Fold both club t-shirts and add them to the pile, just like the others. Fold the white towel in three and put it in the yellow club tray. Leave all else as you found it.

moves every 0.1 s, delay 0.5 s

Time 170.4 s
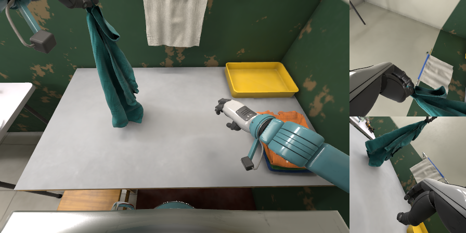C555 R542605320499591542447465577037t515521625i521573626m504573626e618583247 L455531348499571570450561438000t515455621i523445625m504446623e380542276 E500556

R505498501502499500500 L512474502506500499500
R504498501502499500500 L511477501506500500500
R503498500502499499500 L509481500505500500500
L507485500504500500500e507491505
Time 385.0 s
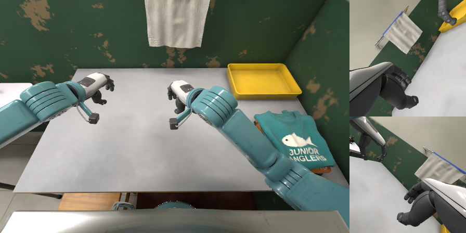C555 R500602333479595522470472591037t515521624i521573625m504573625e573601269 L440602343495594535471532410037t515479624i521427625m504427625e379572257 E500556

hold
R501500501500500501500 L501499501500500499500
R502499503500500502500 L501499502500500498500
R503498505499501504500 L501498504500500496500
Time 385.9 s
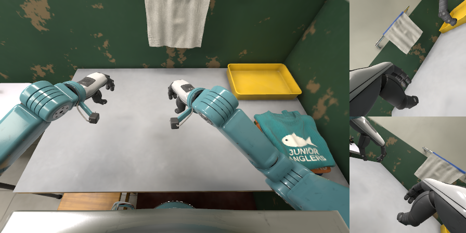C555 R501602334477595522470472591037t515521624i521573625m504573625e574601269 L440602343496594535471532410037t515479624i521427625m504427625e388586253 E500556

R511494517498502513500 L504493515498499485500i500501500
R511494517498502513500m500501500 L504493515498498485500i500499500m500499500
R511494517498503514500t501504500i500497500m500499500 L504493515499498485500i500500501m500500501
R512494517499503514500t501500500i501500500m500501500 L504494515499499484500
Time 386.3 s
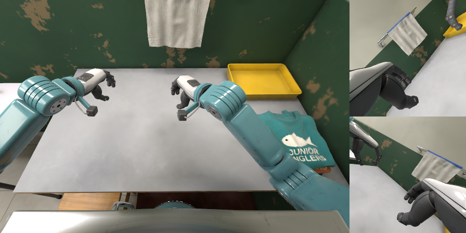C555 R503601338468592521475471592037t515521624i521573625m504573625e576601268 L441601347507594533476534409037t515479624i521427625m504427625e389586254 E500556

R512494517499502513500t500504500i500498500m500499500 L503494515498499484500i500501500m500501500
R511495517498502513500t500499500i500501500 L504494515498499485500
R511494518498503514500 L504494515498498485500
R511494517498503514500 L504494515499498485500
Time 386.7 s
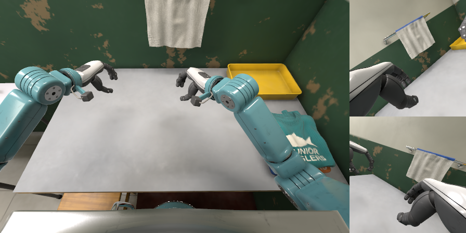C555 R507598345451585519483470594037t515521624i521573625m504572625e579600267 L444598353527591531486535407035t515478625i521428625m504428625e391586257 E500556

R511494517498502513500 L504494515499498484500
R511495517498502513500 L504494515498499484500
R511495517498503514500i500499500 L504494515498499485500
R511495517498503514500 L504495515498498485500
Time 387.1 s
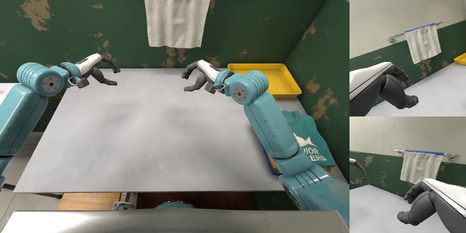C556 R512594353434573519494470595034t515523624i521571625m504572625e582600267 L446594360549582529497535406035t515478625i521429625m504428625e395588261 E500556

R511494517498502513500 L505495514498498485500
R511494517498502513500 L505495515499499485500t500499500
R511495517498503513500t500505500i500497500m500499500 L505495515499499485500
R510495517498503513500t500501500i500499500 L505495515498498484500
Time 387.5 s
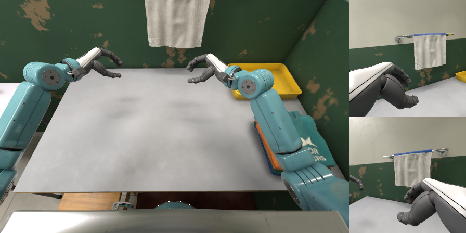C555 R515592360423561519502473596035t515522624i521572625m504572625e582599268 L448592366565571528506532405035t515478625i521428625m504428625e398589264 E500556

R510495517498502514500i500501500 L505495514498498484500
R510495517498502514500i500501500 L505495515498498485500t500499500
R510495517498503513500 L505495515498498485500i500501500m500501500
R510495517498503513500 L505495514498499485500
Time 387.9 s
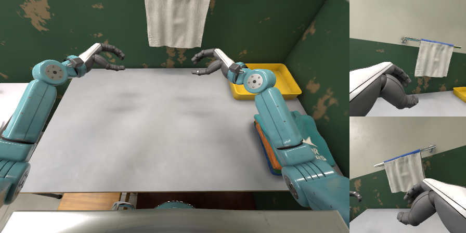C555 R520589367413545520510477597035t515522624i521571625m504572625e582598270 L451589373579555528514527405035t515478625i521428625m504428625e403590268 E500556

R509496516498502513500 L505495514499499485500
R510495516498503513500 L506495515499498485500
R509495517498503514500 L506496515498498485500
R509495517498502514500e492494511 L506495515498498485500
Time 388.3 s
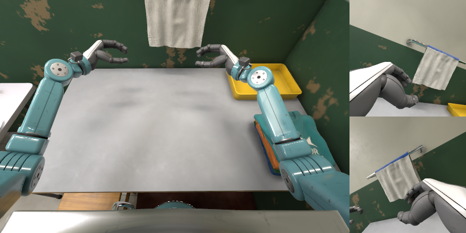C555 R524586374406527521517484597033t515523624i521571625m504571625e581597273 L454586379589536528522520405034t515477625i521428625m504428625e409591272 E500556

R509495517498502513500e496493511 L506495515498498484500
R510495517498503513500e493493511 L506495515498499484500
R510495517498503513500 L506495515498499485500
R509495517498502513500 L506495515498498485500
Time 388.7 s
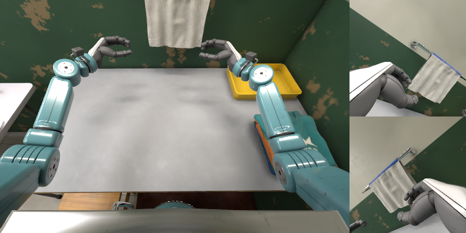C555 R529583383403506525524492597033t515523624i521571625m504571625e575595277 L456582386595513529528511405032t515477625i521429625m504429625e419591278 E500556

R508495516497502513500 L507495514498498485500
R509495516497503513500 L507495514498498485500
R508495515498503512500 L506495513498499486500
R507496513499502510500m500501500 L506497511498499488500t500499500
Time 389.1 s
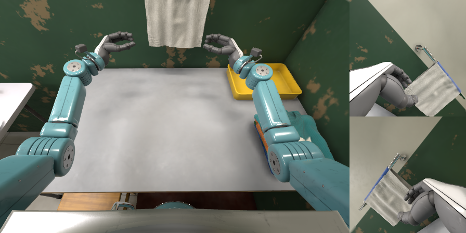C556 R532580389404490528528499596033t515523624i521571625m504571625e573592281 L458579392595495531531503405032t515477625i521429625m504429625e425590282 E500556

R505497511499502508500t500504499i500497499m500499500 L504497509499499491500i500501500m500501500
R504498508498501507500t500501500i500499500 L504498507499499493500
R502498505499501505500t500503500i500498500m500499500 L503498505499499495500
R502499504t500506499i500497500m500498500 L502499503500499497500
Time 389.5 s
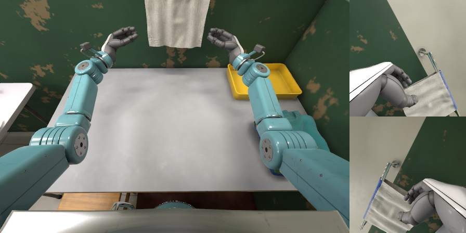C555 R537577397410470532531509595033t515523624i521571625m504571625e567587288 L461576399590472534533492406032t515477625i521429625m504429625e435585289 E500556

R501500502t500499500i500501500m500500501 L500499502
hold
Rm500501500
hold
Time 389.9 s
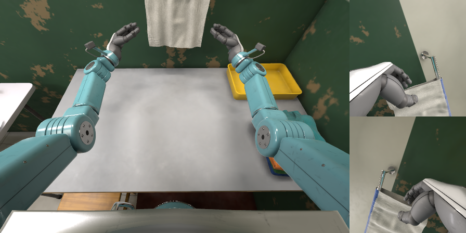C556 R539575401414461534531514594030t515525624i521569625m504570625e565583291 L463575402586462535532486406031t515476625i521430625m504430625e438581292 E500556

L500501500
R500505500499500501500e497506500 L500506500499500500500e502505500
R500514501e494516500 L500513501e505516500
R499523501e492525501 L500522501e507525501
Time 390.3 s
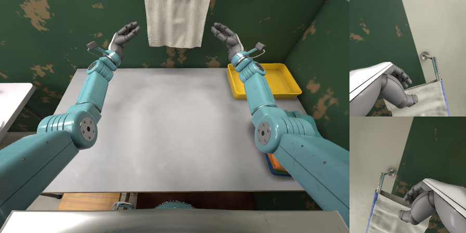C556 R539575402415459535531515594029t515526624i521569625m504570626e564582292 L463574403584459535532486406031t515476625i521430625m504430625e439580293 E500556

R500528502e493527502 L500528501e507527502
R500527501e494527502 L500527501e506527502
R500523500e494528500 L500524500e505528500
R500521500e495529499 L500521500e504529499
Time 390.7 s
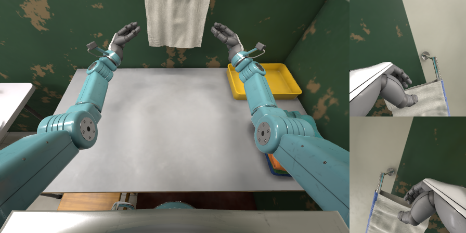C555 R539575402416459535531515594031t515524624i521570625m504570625e564582292 L463575403584460536532485407031t515476625i521430625m504430625e439580293 E500556

R500519500e496529499 L500519500e505529499
R500518499e495529499 L500518500e505529499
R500515499e495529499 L500515499e505529499
R500508499e495526499 L500508499e505526499
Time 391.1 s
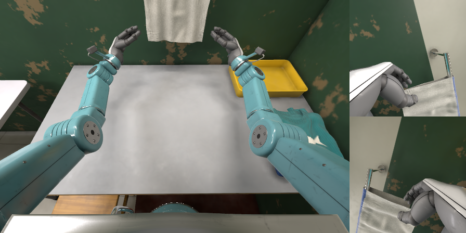C556 R539578399416459535531516594031t515524624i521570625m504570625e561584290 L463577400584460536532485407031t515476625i521430625m504430625e442583290 E500556

Re497513500 L500501499
R500498499501500500500
R500498499
hold
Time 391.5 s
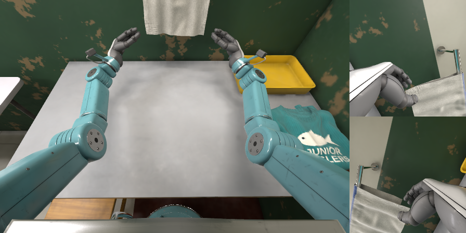C555 R539577396416459535531516594031t515524624i521570625m504570625e559588286 L463577397584460536532485407031t515476625i521430625m504430625e444586286 E500556

hold
Le504499502
Le511496504
Le516493505
